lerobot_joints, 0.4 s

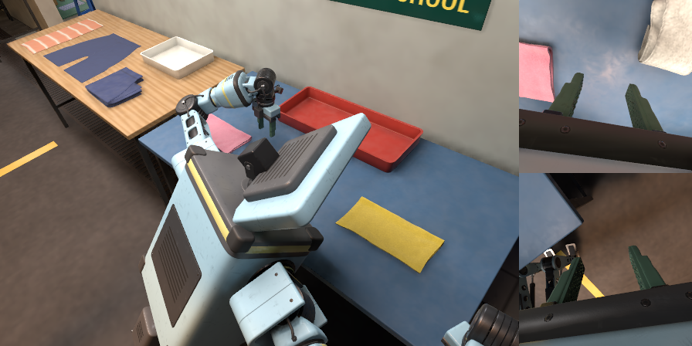R joints 146 97 -83 118 100 -115 24, 342 -506 122, 1 -1 -100, -2 -100 1, 60. L joints 135 86 -75 120 -76 114 -130, 372 441 115, -7 3 -100, 22 -97 -4, 57. Torso joints 261. Base. Camera -39 -564 945, 24 68 -70, 90 -43 -11
{"right_j1.pos": 146.1, "right_j2.pos": 97.4, "right_j3.pos": -83.3, "right_j4.pos": 118.4, "right_j5.pos": 100.3, "right_j6.pos": -114.5, "right_j7.pos": 24.2, "right_grip.pos": 54, "left_j1.pos": 134.5, "left_j2.pos": 86.3, "left_j3.pos": -75.3, "left_j4.pos": 120.2, "left_j5.pos": -76.1, "left_j6.pos": 113.6, "left_j7.pos": -130.3, "left_grip.pos": 52, "t1.pos": 261.3, "forward.pos": 0.0, "left.pos": 0.0, "turn_left.pos": 0.0}

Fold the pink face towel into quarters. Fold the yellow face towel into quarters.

{"right_j1.pos": 140.2, "right_j2.pos": 97.2, "right_j3.pos": -76.9, "right_j4.pos": 118.0, "right_j5.pos": 100.7, "right_j6.pos": -114.8, "right_j7.pos": 24.4, "right_grip.pos": 54, "left_j1.pos": 142.0, "left_j2.pos": 96.6, "left_j3.pos": -79.4, "left_j4.pos": 116.8, "left_j5.pos": -78.8, "left_j6.pos": 114.9, "left_j7.pos": -159.4, "left_grip.pos": 55, "t1.pos": 256.5, "forward.pos": 0.0, "left.pos": 0.1, "turn_left.pos": 0.0}
